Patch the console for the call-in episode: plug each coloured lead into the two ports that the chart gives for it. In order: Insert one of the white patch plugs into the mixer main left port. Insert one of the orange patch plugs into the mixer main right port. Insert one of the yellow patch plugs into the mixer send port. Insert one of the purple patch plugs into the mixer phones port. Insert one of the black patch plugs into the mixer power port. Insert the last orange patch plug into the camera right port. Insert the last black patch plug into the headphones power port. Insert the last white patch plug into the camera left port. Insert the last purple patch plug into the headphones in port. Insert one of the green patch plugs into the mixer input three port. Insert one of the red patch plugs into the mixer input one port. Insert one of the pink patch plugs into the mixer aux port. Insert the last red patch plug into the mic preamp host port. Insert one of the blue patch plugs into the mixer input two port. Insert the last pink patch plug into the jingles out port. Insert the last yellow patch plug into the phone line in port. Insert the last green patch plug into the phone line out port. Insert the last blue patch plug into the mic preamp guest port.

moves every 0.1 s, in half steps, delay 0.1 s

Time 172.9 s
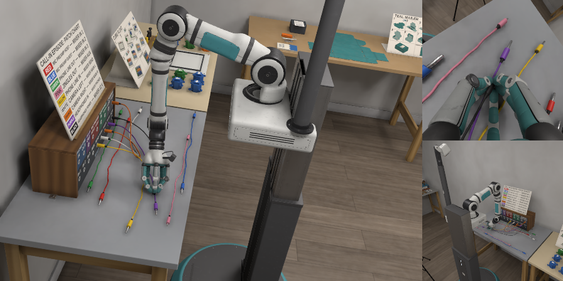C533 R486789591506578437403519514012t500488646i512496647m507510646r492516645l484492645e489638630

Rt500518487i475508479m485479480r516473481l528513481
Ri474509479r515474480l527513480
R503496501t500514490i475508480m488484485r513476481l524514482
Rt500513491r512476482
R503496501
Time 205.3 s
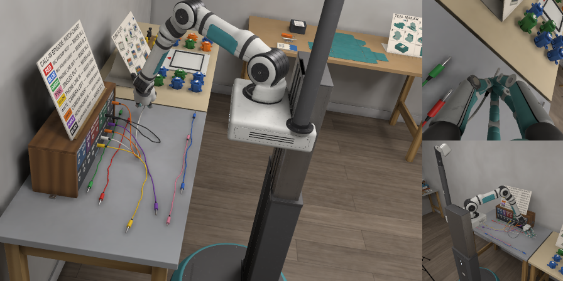C533 R460774733496573568596521483006t500490646i512496646m504506644r495515648l487491647e503638664

R516456475500474500500
R517452472500470500500
R517452470500466500500
R514456469500466500500t500502499
R511458466500466500500
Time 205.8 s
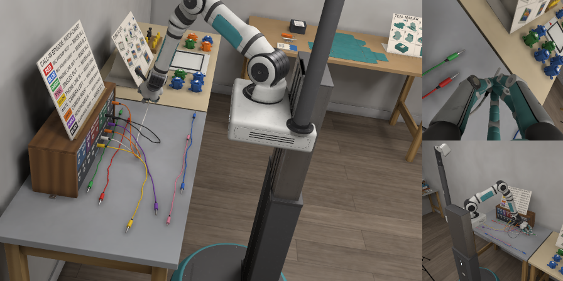C533 R463764727479573565597521508006t500490646i512496646m504506645r495515648l487491647e508625663

R508460465500466500500
R506462464500466500500
R504466464500468500500
R504468464498468501500
R501470463498466501500
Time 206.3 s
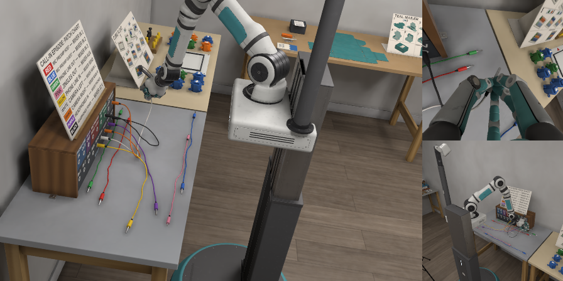C533 R464754717461573556591521537006t500491646i512496646m504506645r495515648l487491647e515613662

R499470462500466500500
R497472463500466500500
R496476461500466500500
R494478460499466503500
R491480459499466503500
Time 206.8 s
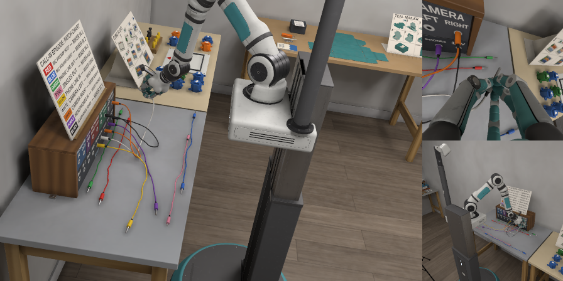C533 R463747706446573541575520563006t500491646i512496646m504506645r495515648l487491647e521605660

R490482457500466500500
R487488454500466500500
R481494449498466501500
R473504444498466501500
R466512442500466500500i497501498
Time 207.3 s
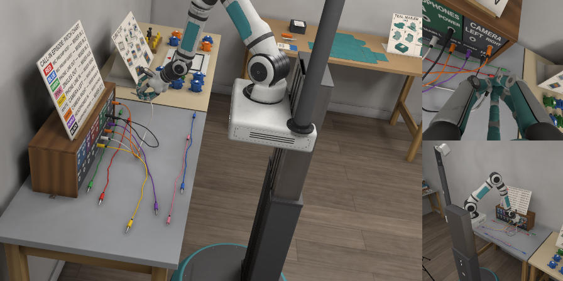C533 R457745692435573520549521584006t500491646i512496646m504506645r495515648l487492647e523603659

R456524444500468500500
R450534450500474500500
R451540467498482501500
R458538484498490501500m499500499
R468530495
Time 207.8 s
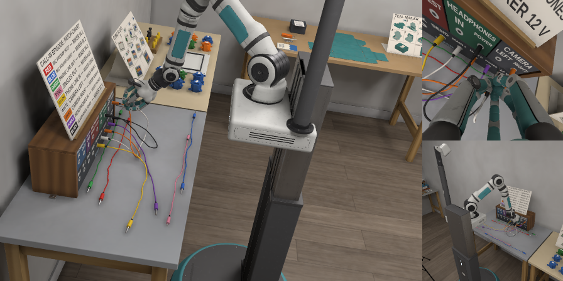C533 R445753681432573507532521592006t500491646i512496646m504506645r495515648l487492647e516609658

R478522498
R489510500
hold
hold
hold
hold
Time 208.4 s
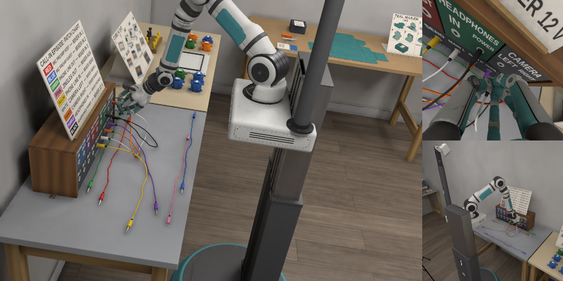C533 R441757681432573506531521593006t500491646i512496646m504506644r495515648l487492647e511615659

R502500499
Ri496501498
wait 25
Ri495501498m500499500
hold
hold
hold
Ri496502498
hold
R501498497501498502500
R499496496500500506500
R497496497501500508500m499500500
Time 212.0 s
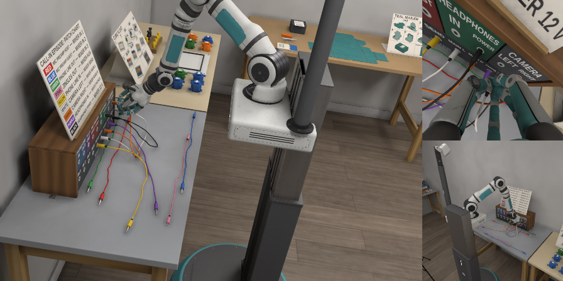C533 R440757681431572506530521593006t500491646i512496646m504506645r495515648l487492647e511615659

R494496500502500506500
R492498501
R492498501i496501498
R492498501
R490496502
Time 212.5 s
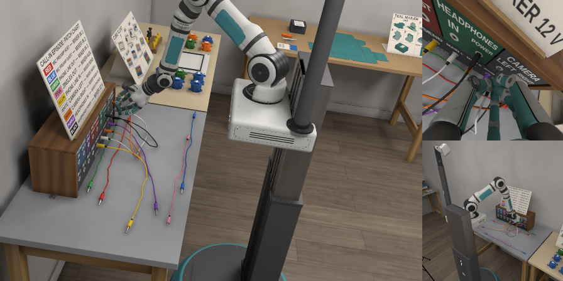C533 R438757681429570506530522593006t500491646i512496646m504506645r495515648l487492647e510617659

R492498501
hold
hold
hold
hold
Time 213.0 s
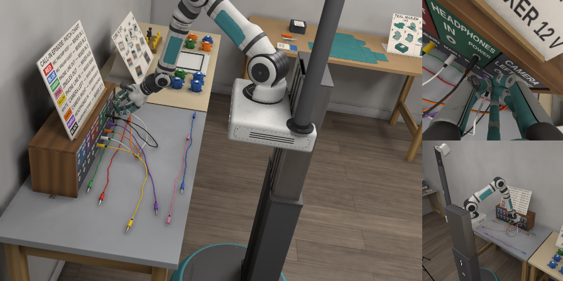C533 R437757681429570507530522593006t500491646i512496646m504506645r495515648l487492647e510617659

R499498498
R496496500
R494496500
R492496501
R489498500r502490496
R487498500
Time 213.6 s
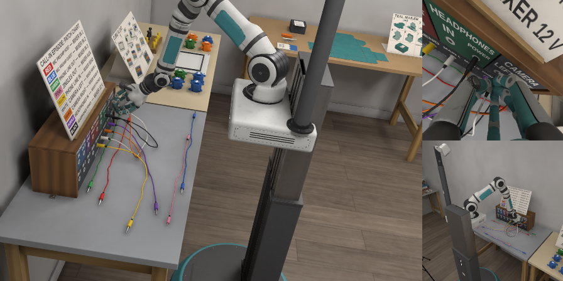C533 R436757681429570507530522593006t500491646i512496646m504507645r494515648l486492647e510617658

hold
Ri495501498m500499499
hold
hold
Ri496501498
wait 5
Rt500500499i497501498m500501500r501492496l504505497
R502498499t500493501i504499500m504506502r497498498l498503499
Rt500487501i512496501m509513503r492505499l490500500
R502498499t500484501i514496500m511515502r490508499l488499500
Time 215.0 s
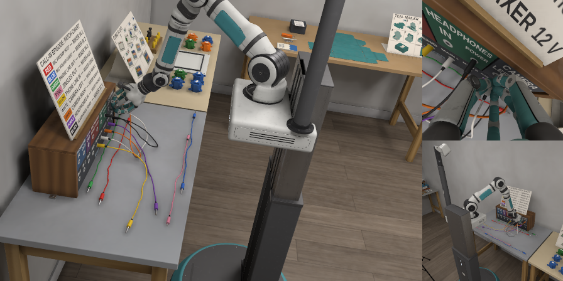C533 R434756681429570507530521593007t500490645i513496646m504507644r494515647l486492647e509617658

R504496499t500487500r490508499l487499500
Rt500493500i506498500m506507501r491507500l489499500
R506494500499500503500r496503500l496500500
R508492499i502499501r499500501
R511492500501498502500r501499500l502500500
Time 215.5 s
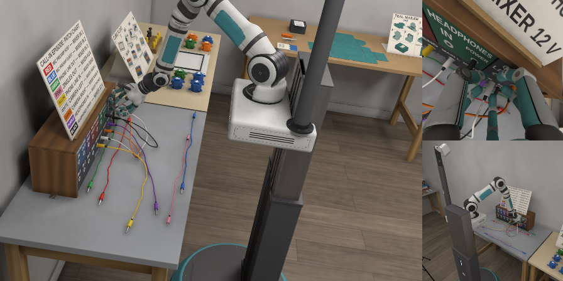C533 R435756681429570506530522593039t500473646i525492646m516522647r482524646l472491646e510617658

R511494500501498502500
R511498500501498502500r501499500
R510502498501498502500
R508504499
hold
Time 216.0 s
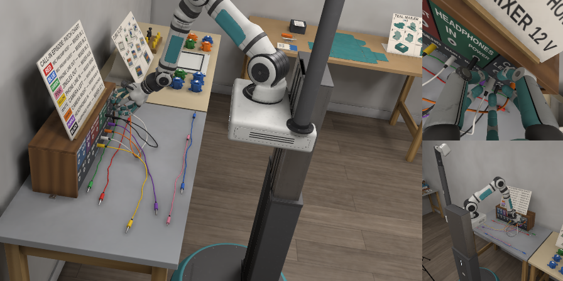C533 R437756681427569505528522594039t500473646i526492647m516522647r483522647l474491646e511616659

R502500499
hold
hold
hold
R506498500t500503500i496501500m497497500r502497500l503501500
R509500501499500503500t500507500i493502500m495494500r504495500l506502500
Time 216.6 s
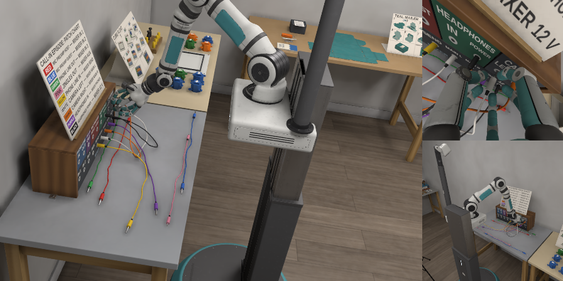C533 R437756681427568505528522594038t500473646i526492647m516522647r484522647l474491646e511617659

R509500501t500510500i490503500m494491500r506492500l509503500
R509500501t500511500i489504499m493490499r507491500l511503500
R506500500t500510500m496495499r507491499l511504500
R506502500t500505500i494502499m496495499r504495499l505502500
R506502500t500504500i495501500m497496500r501499500l505502500
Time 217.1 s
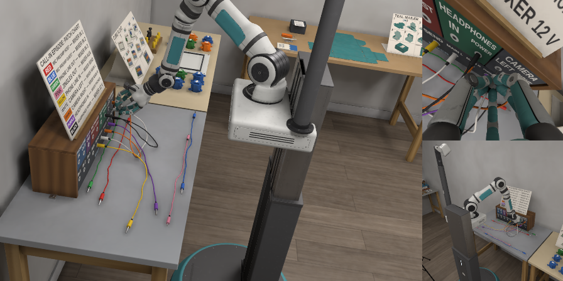C533 R439757681427568505527523593014t500486647i514496646m509512647r491513647l485495647e511617660

R504502500t500504497i494502496m496494496r504493495l507503495
R506502498t500504497i494502496m496494496r504492495l508504495
R506502498t500505497i493502496m496494496r505491495l509504495
hold
R503500501
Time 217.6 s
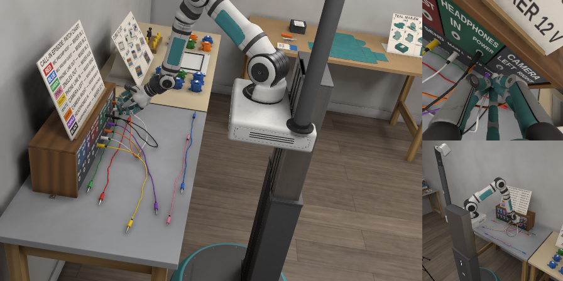C533 R440757681427568505527523593006t500490645i510497645m506508645r494511646l489495646e511618661

R502498499499500498500l507504496
R499498498501502497500t500504498i494502497
R495496498501502497500
R493496498499502498500
R489494500
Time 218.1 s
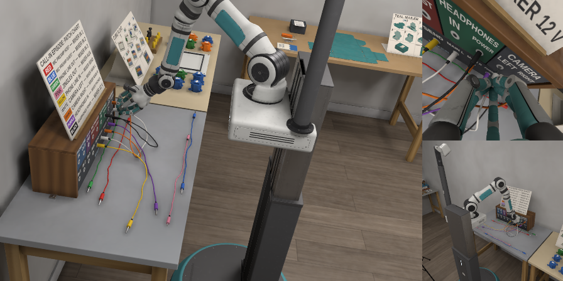C533 R439757681428569506529522593006t500490645i510497645m506508645r494511646l488495646e510617660

R485496501
R482496503r504492496
R479496501
R481498501
R477498502
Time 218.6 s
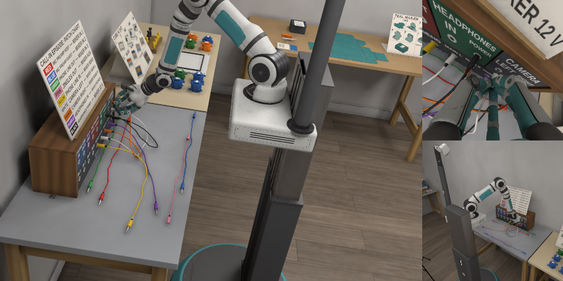C533 R437757681429570506530522593006t500490645i510497645m506508645r493512646l488495647e510617659

R473498502
R469498503m497495497
R469498503
hold
hold
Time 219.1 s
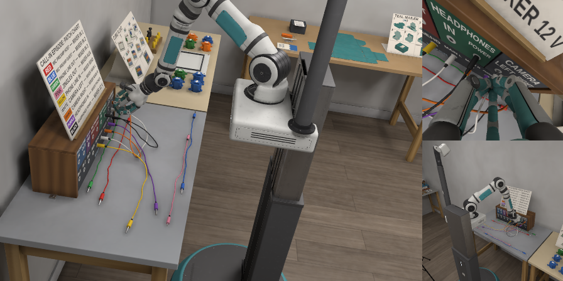C533 R437757681430571506530522593007t500490645i510497645m505508645r492513647l486495647e509617659

R478498504
R486498503
R492498501
R496496501
hold
R490496502
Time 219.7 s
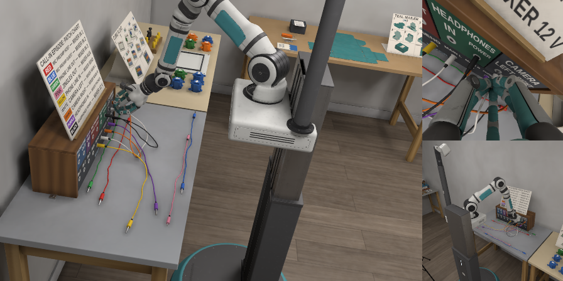C533 R437757681429570506529522593006t500490645i510497645m505508645r493512647l487495647e510617659

R485496501
R482496503
R477496502
R474496503
R474496503
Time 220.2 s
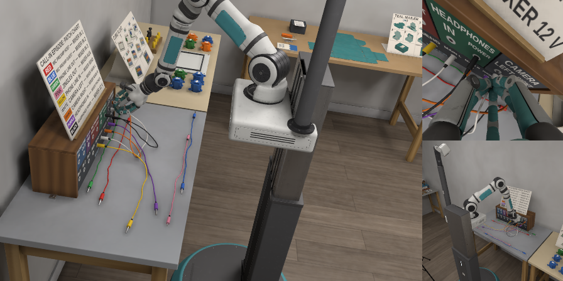C533 R436757681429570506530522593006t500490645i510497645m505508645r492512647l487495647e510617659

hold
hold
hold
hold
R490496502
R487496500
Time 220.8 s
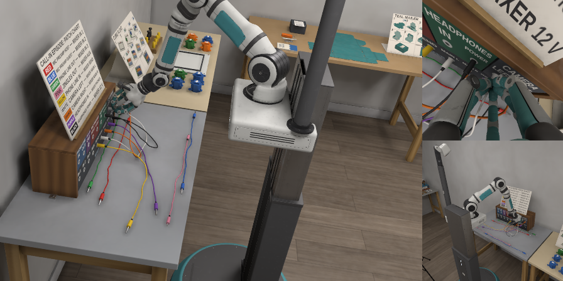C533 R434757681429570506530522593006t500490645i510497645m505508645r492512647l487495647e509618658

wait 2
R492496501t500502499i496501498m499497498r504493496l507503496
R496496501t500494500i504498499m504504500r499500498l499501498
R498498501t500486501i513496501m509511501r493507499l490498499
R500498500i515495501m511514502r492510500l487497500
Rt500487501r491511501l487497501
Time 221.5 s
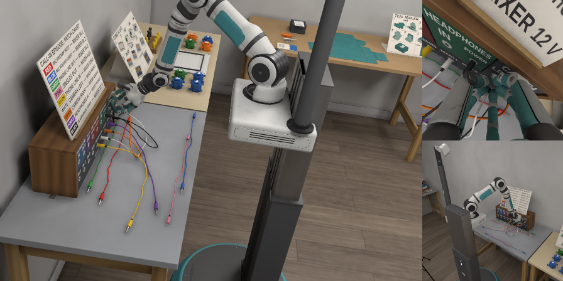C533 R433757681428569506529522593024t500479646i519494646m511516646r488517646l481494646e509618658

R506498500500500500500r495507501
R506498500i505498501r498502500l497499500
R506500500t500499500i505498501
R506502500499500498500l501500500
R508502499
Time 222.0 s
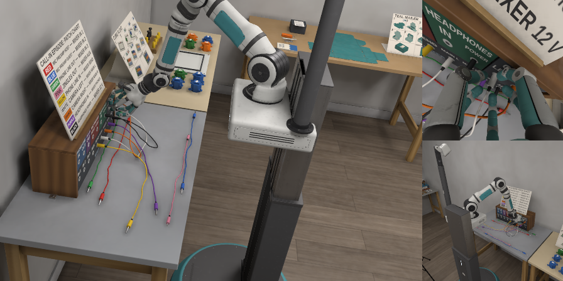C533 R434757681429570506529522593039t500472646i527491647m516523647r483523647l473492646e509618659

R510500498i500501500
R510500498i499501500
R506500500502500499500
Ri499500500
R502498499
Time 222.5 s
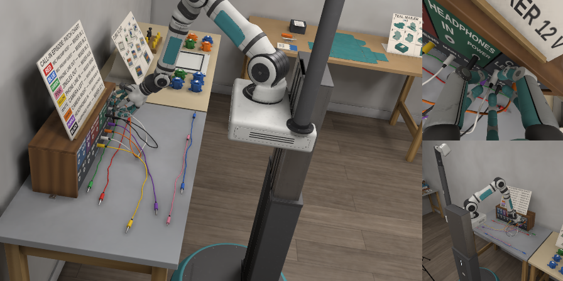C533 R436758681429570506529521593039t500472646i527491647m516523647r483523647l474492647e509618659

hold
R504496499
R512486498
R522472496
R532460488500494500500
R538456477500488500500
R544458462500478500500
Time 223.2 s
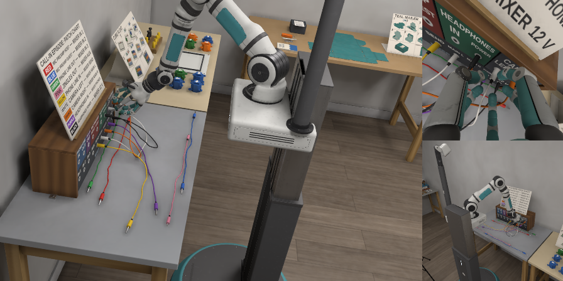C533 R440753680429570505528521594039t500472646i526491647m516523647r483523647l474492647e513613658

R543466450500470500500
R539474443498464501500
R535482438497462499500
R532488437499462498500
R531490435500460500500
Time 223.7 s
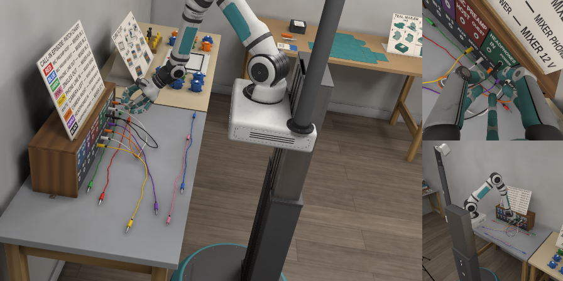C533 R451744665431571484499522598039t500472646i526491647m516523647r483523646l474492646e520603656

R531492435500460500500
R532494437498462501500
R532496437498462501500
R532498437500460500500
R532498437500460500500
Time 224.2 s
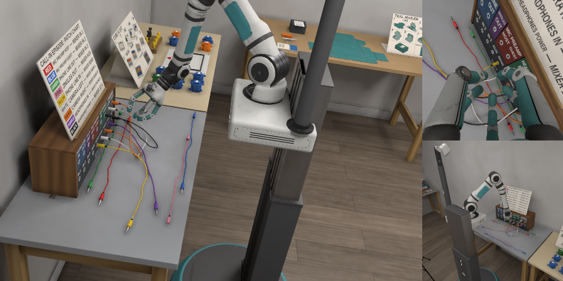C533 R459743647441571461465521591039t500472646i526491647m516523647r483523646l474492646e521601654

R530498438499462498500
R530498438499462498500
R529498436498460501500
R532500437498460501500
R532502437500462500500
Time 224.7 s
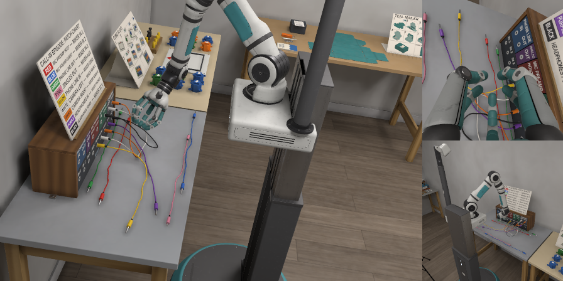C533 R467743631457571444438521576039t500472646i526491647m516523647r483523646l474492647e519601651

R530508438500462500500
R529514436500462500500
R530526438500462500500
R532538437500462500500
R532554437499462498500
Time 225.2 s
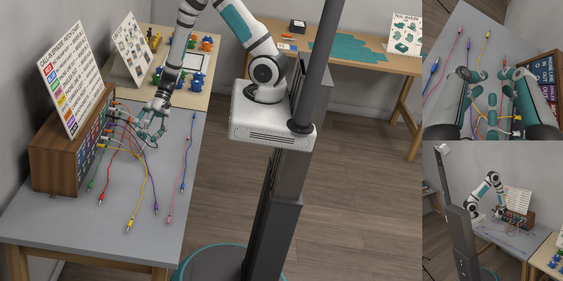C533 R476748612481571432414521546039t500472646i526491647m516523647r483523646l474492646e511606644

R530568438499462498500
R528574443500464500500
R525572448499468503500
R524562455500474500500
R520552463500478500500
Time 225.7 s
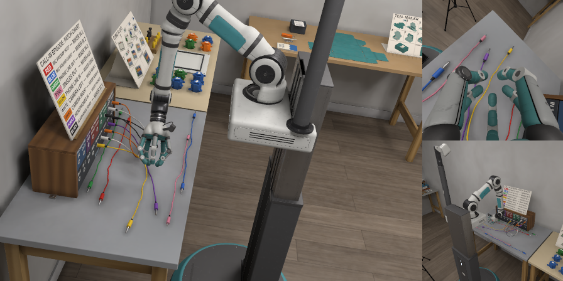C533 R483764598502571429404521519039t500472646i526491647m516523647r483523646l474492647e499620638

R516538473500482500500
R512528481500488500500
R507514491500494500500
hold
R503498501
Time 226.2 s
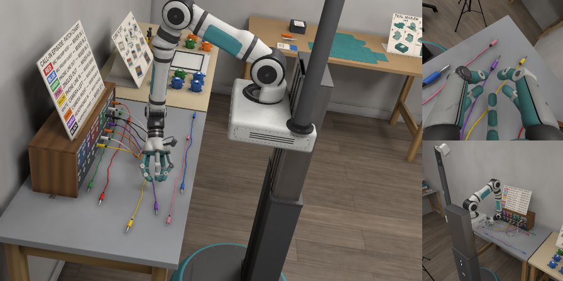C533 R487774591513571430403522505039t500472646i526491647m516523647r483523646l474492647e493629632

hold
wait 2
R501498502
R501498504
hold
hold
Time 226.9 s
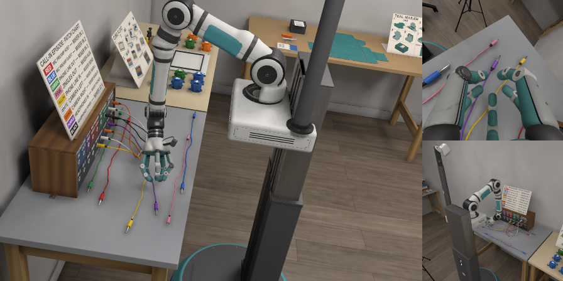C533 R487774591513571430403522505039t500472646i526491647m516523647r483523646l474492647e493629632

hold
R502500489501500502500
R505500475501502502500
R509502462503504501500
R511502455503506501500
R512502446502506499500
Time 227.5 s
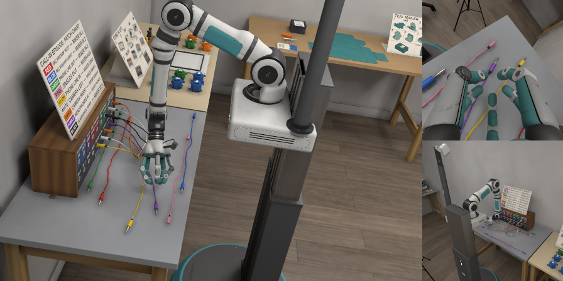C533 R488775585511572431403521507039t500472646i526491647m516523647r483523646l474492647e492629626

R513504442503506501500
R513508444503506501500
R510512453503506501500
R506518470
R505524485
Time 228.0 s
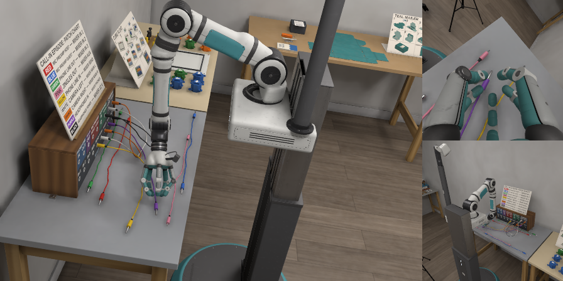C533 R490778571507574433403521513039t500472646i526491647m516523647r483523646l474492647e491630613

R503528497
R503528501
R503524503
R501520502
R501516502
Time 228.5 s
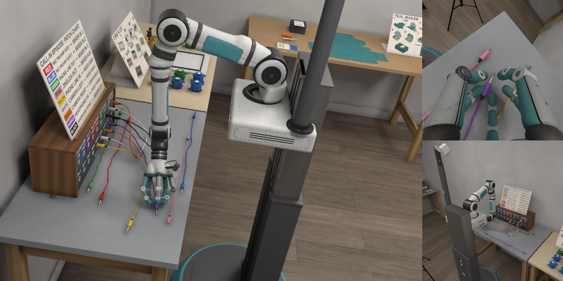C533 R490784570507573432403521513039t500472646i526491647m516523647r483523646l474492647e489637612

R503510501
R503504501
hold
hold
R501502504t500501500i498501500m499498500r500499501l500501501
R500504506t500505500i495502500m497495500r502497501l504502501
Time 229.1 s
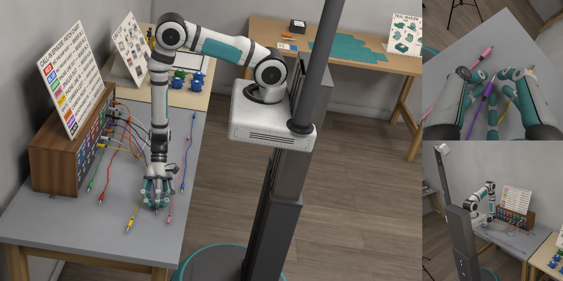C533 R490787570507573433403521513039t500472646i526491647m516523647r485522646l475491646e488639612

R501506508t500508500i492503500m495492500r503494501l506503501
R502506506t500510501i490503500m493491500r504492501l508504501
R502506506t500511500i489503499m493490499r504491500l509505500
Rt500506500i494502500m496495499r497501500l504504500
R503504503t500505499i494502499m496495499l505505499
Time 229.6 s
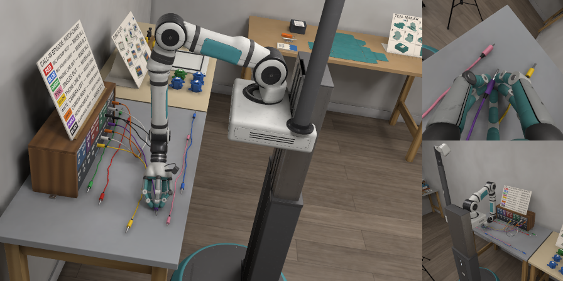C533 R490788571507574433403520513019t500483647i517495647m510514647r492516647l484492647e488640614

R503504503t500502499i497501498m498497498r500494498l504505497
Rt500509494i487504492m492489492r507484493l514508491
Rt500517489i478507483m486481483r512475485l523512482
Rt500511494i486505491m491488490r508481490l516510489
Rt500503499i497502498m498497498r501490496l507507496
